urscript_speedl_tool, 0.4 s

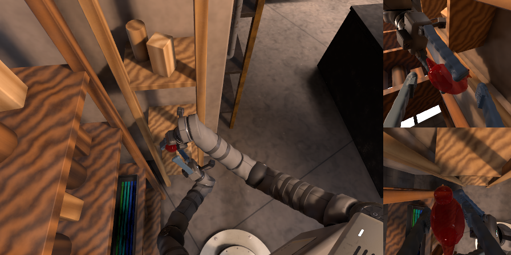R -116 840 408, -36 91 22, 91 29 30, 57. L -101 862 391, -52 -78 34, -18 49 85, 112. Camera 1838, -3 86 50, 100 4 0

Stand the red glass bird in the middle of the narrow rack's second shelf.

speedl(in_tool([0.129, 0.108, 0.134, -0.52, 0.72, -0.13]), a=5) # right
rq_move(157) # right
speedl(in_tool([-0.155, -0.059, -0.112, 0.02, 0.01, -0.01]), a=5) # left
rq_move(24) # left
